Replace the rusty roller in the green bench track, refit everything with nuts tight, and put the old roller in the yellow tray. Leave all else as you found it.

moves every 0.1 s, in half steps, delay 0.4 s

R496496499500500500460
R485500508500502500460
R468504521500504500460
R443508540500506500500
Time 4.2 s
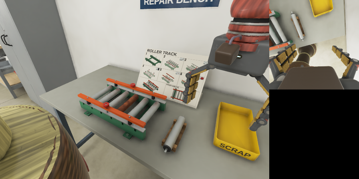C531 R549556312500600500566500425132e480411292

R421510555500508500460
R409514563500510500460
R407516567502512500460
R407516567502512500460
R407514565502510500460
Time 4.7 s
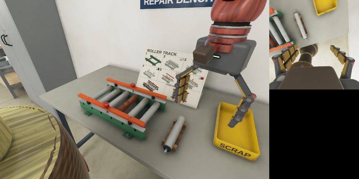C531 R541558318500600500564500423117e477410295

R407516563502510500460
R407516563502510502468
R407516565502510502500
R407516565502512502500
R409516565504512503500
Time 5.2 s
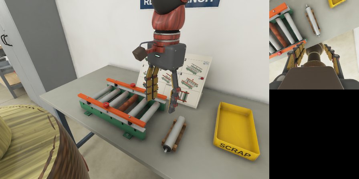C531 R517563336501600499555499417072e467408302

R409516565504510503500
R407516565502510502500
R407516563502512502500
R407518563502512502500
R410522561504510503500
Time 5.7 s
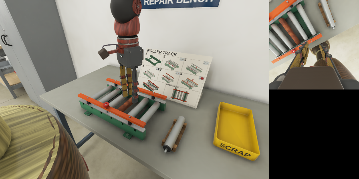C531 R493568354501600499546499411044e458409312

R425538553504508503500
R446558538504508503500
R470562522
R489548506
R498524500
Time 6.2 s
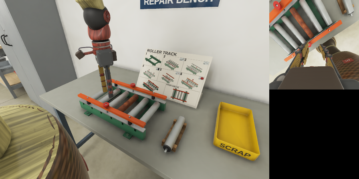C531 R469574372501600499537499407044e448413324

R499508496502500500500
hold
hold
hold
hold
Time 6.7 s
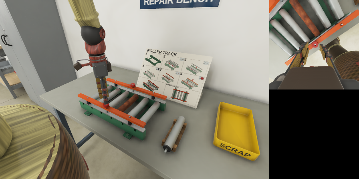C531 R463586376500600500535500406044e448421336

hold
hold
hold
hold
R501496496
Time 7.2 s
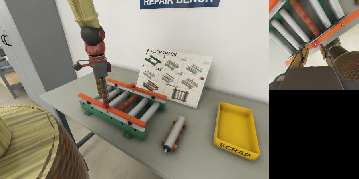C531 R463586376501600500535500406044e448422336

R499494494
R499494494
hold
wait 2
R501512494
R502528490
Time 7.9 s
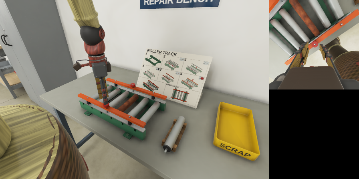C531 R463586376501600500535500406044e448421336

R502532490
R501524496
R500512498
hold
hold
R499496496500500500477
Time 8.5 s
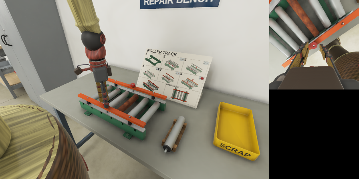C531 R463591375500600500535500406044e449425339

hold
hold
hold
hold
hold
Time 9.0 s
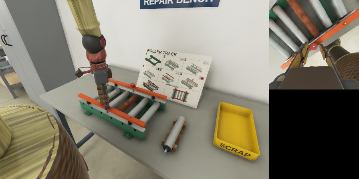C531 R463593375500600500535500406044e450426340

hold
hold
hold
hold
R501498496500500500490
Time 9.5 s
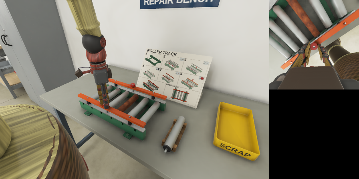C531 R463593375500600500535500406029e450426340

hold
hold
hold
hold
hold
R501498496500458500500
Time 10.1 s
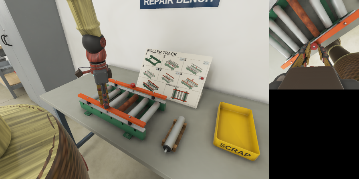C531 R463593375500600500535500406028e450426340

R501496496500416500500
R501496496500398500500
R501496496500398500500
R500496498500398500500
R498496498500398500500
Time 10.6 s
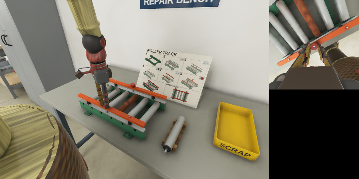C531 R463593375500600500553500415028e450426340

R498496498500398500500
R498496498500398500500
R496496497500398500500
R496496497500398500500
R496496497500398500500
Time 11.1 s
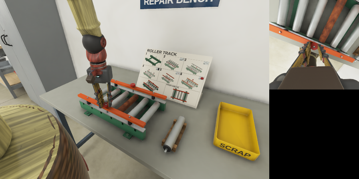C531 R464593375500600500600500494028e450426340

R494496497498398500500
R494496497498398500500
R494496497500396500500
R495496495500396502500
R493496495500398502500
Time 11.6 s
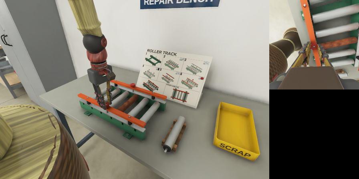C531 R464593375500600500563499578028e450426340

R493496495500398502500
R495496493498398502500
R497496493498398502500
R499496496498406502510
R497496495500440502500
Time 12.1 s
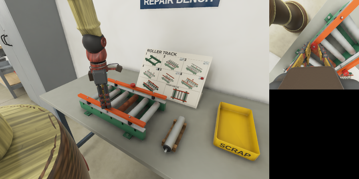C531 R464593375501600501473500596028e450426340

hold
hold
hold
R502498498500500500500
hold
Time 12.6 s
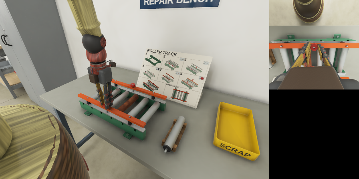C531 R463593375500600501415500553030e450426340

hold
hold
R499496496500546500500
R500496498500592500500
R500496498500608500500
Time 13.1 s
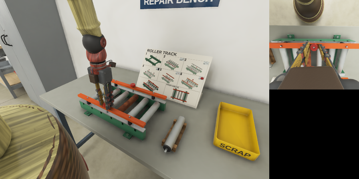C531 R463593375500600500415500553037e450426340

R500496498500610500500
R501498496500610500500
R500498498500610500500
R500496498500610500500
R498496498500610500500
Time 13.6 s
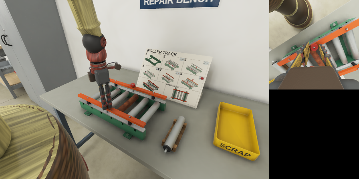C531 R463593375500600500462500593037e450426340

R499496496500610498500
R501498496500610498500
R500498498502610500500
R500496498502610500500
R501496496500610500500
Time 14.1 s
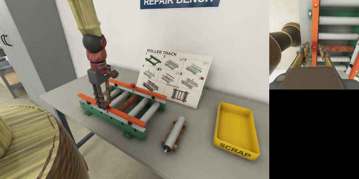C531 R463593375500600500568500573037e450426340

R499496496500610500500
R498498498500610500500
R500498498502608500500
R501498496502610500500
R501496496500610500500
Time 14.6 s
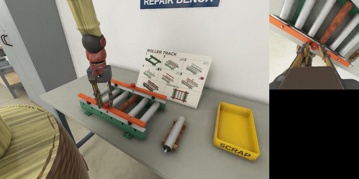C531 R463593375501600500600499490037e450426340

R498496498500610502500
R498496498502610500500
R501496496502610500500
R501496496500610500500
R500498498500610500500
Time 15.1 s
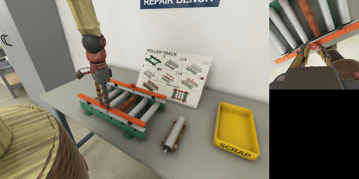C531 R463593375501600500544500410037e450426339

R498498498500610500500
R498496498500610500500
R500496498502608500487
R501496496502608500500
R501498496500602500500
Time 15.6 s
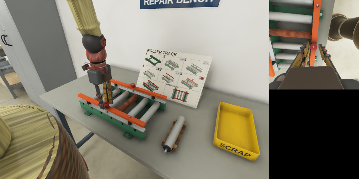C531 R463593375500600500445500416037e450426339

R500498498500566500500
hold
R498496498
hold
R499496496
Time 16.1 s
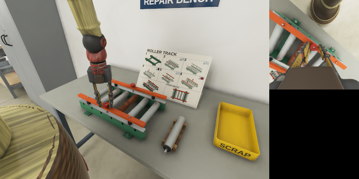C531 R463593375500600500400500497037e450426339

hold
R499496496500500500495
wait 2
R499496496500454500500
R499496496500408500500
R499496496500390500500
R499496496500390500500
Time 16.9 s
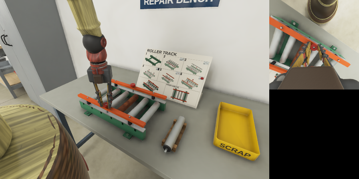C531 R463593375500600500400500501027e450426339

R497496495500390500500
R497496495500388500500
R497496495500388500500
R497496495500388500500
R497496495500388500500
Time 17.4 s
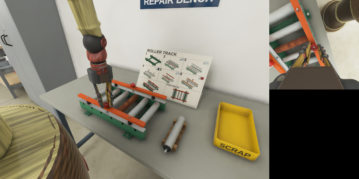C531 R464593375500600500425500434027e450426339

R497496495500388500500
R495496495498388502500
R495496495498388502500
R495496495498388502500
R495496493498388500500
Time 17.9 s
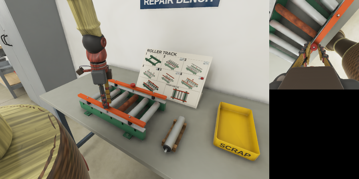C531 R464593375501600501517500401027e449426339

R495496493498388500500
R495496493498388500500
R495496493498390502500
R495496493498390500500
R497496493498388500500
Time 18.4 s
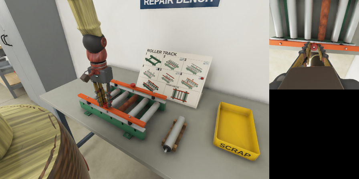C531 R464593375501600501593500463027e449426339

R497496493498388500500
R497496491498388500500
R497496491498388502500
R497496491498388502500
R497496493498388500500
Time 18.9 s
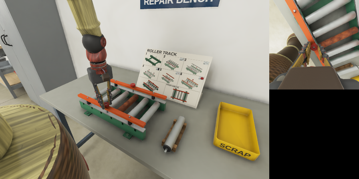C531 R464593376501600501580499560027e449426339

R497496493498388500500
R499496494498388500500
R499496494498388500500
R499496494498396500510
R499496494498434500500
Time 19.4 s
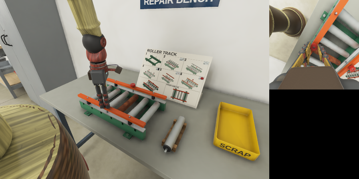C531 R463593375501600501490499600027e450426339

hold
hold
R500496498500498500500
hold
hold
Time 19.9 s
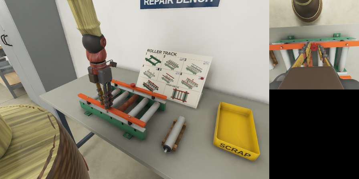C531 R463593375500600501417500555027e450426340

hold
hold
hold
R499496496500546500500
R499496496500592500500
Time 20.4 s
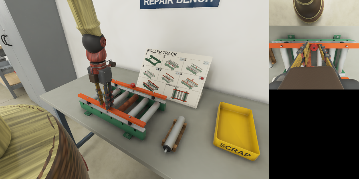C531 R463593375500600500415500553037e450426340

R500496498500608500500
R500498498500610500500
R500498498500610500500
R501498496502610500500
R501496496502610500500
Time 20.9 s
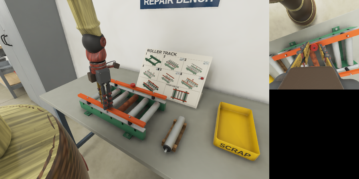C531 R463592375500600500445500584037e450426340

R499496496500610500500
R500496498500610500500
R500498498500610500500
R500498498500610500500
R498496498500610500500
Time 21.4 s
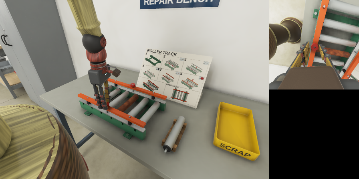C531 R463592375500600501543499590037e450426339

R499496496500610500500
R501496496500610500500
R501496496500610500500
R500496498502610500500
R500498498502608500500
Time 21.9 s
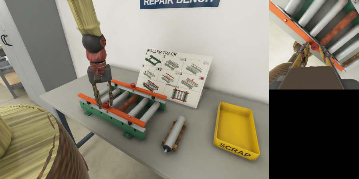C531 R463592375500600500600500510037e450426340

R500498498500608500500
R498496498500610500500
R498496498500610500500
R499496496502610500500
R501496496502610500500
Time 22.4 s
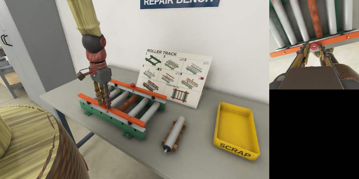C531 R463593375500600500560500420037e450426339

R501496496500610500500
R500498498500610500500
R500498498500610500500
R498496498502610500487
R498496498502610500500
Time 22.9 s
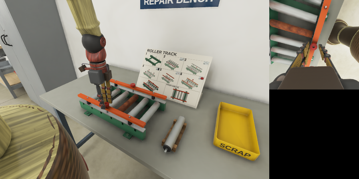C531 R463592375500600500463500407037e449426339

R499496496500602500500
R501498496500564500500
hold
R499498496500504500500
hold
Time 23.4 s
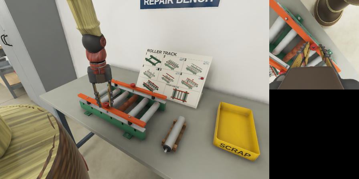C531 R463592375500600500401500483037e449426339

hold
R499498496500452500495
R499498496500406500500
R499496496500390500500
R499496496500388500500
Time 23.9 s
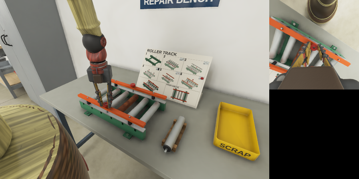C531 R463592375500600500400500503028e449426339

R497498495500388500500
R497498495500388500500
R497498495498388500500
R497498495498388500500
R497498495498388502500
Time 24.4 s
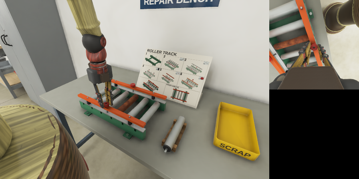C531 R463592375501600501432501427027e449426339

R497498495498388502500
R497496495498388502500
R497496495500388502500
R497496495500388500500
R495496495500388500500
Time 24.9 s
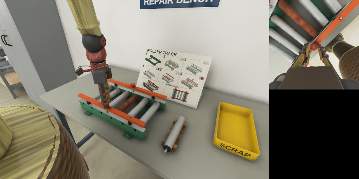C531 R464592375501600500527500404027e449426339

R495496495498388500500
R495496495498388500500
R495496493498388500500
R495496493498388500500
R495496493498388500500
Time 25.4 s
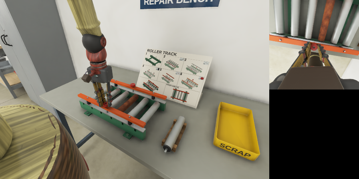C531 R464592375501600501596500473027e449426339

R497496493498388500500
R497496493498388502500
R497496493498388502500
R497496493498388500500
R497496493498388500500
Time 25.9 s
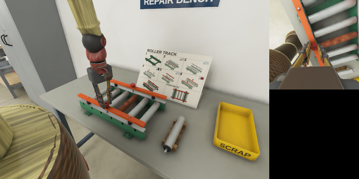C531 R464592375501600501573499568027e449425339

R497496493498388500500
R497496493498388502500
R497496493498388502500
R497498493498396500510
R499498494500434500500
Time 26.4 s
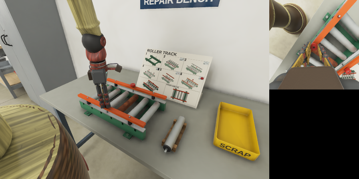C531 R463592375501600501479499598027e449425339

R499498494500474500500
hold
hold
R500496498
hold
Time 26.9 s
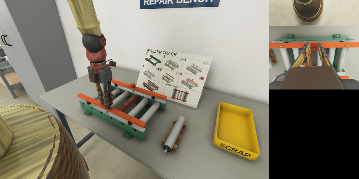C531 R463592375500600501415500553028e450425339

hold
R500496498500544500500
R500496498500590500500
R500498498500608500500
R500498498500610500500
R501496496500610500500
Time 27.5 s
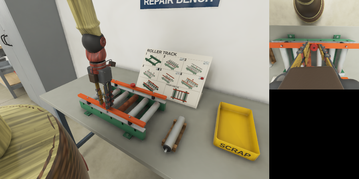C531 R463592375500600501415500552037e450425339

R499496496502610500500
R499496496502610500500
R500498498500610500500
R500498498500610500500
R500498498500608500500
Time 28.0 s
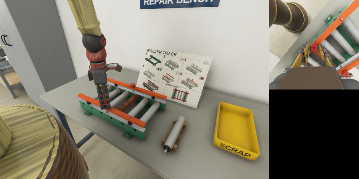C531 R463592375500600500492500600037e450426339

R501496496500608500500
R500496498500610500500
R498496498500610500500
R499496496502610500500
R501496496502608500500
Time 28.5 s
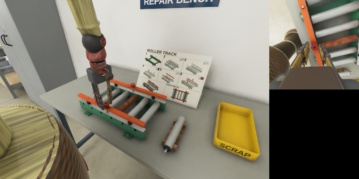C531 R463592375500600500581500559037e450426339

R501496496500608500500
R500496498500610500500
R500498498500610500500
R498498498502610500500
R498496498502610500500
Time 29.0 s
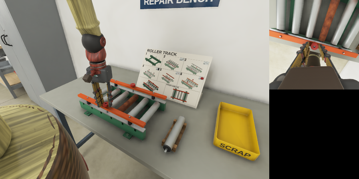C531 R463592375500600500593500462037e449426339

R501496496500608500500
R501496496500608500500
R500498498500610500500
R498496498502610500500
R499496496502610500500
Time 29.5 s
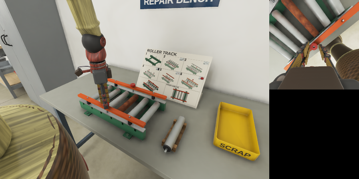C531 R463592375501600500516500401037e449426339

R501496496500610500486
R500498498500608500500
R500498498500602500500
R498496498500564500500
R498496498502524500500
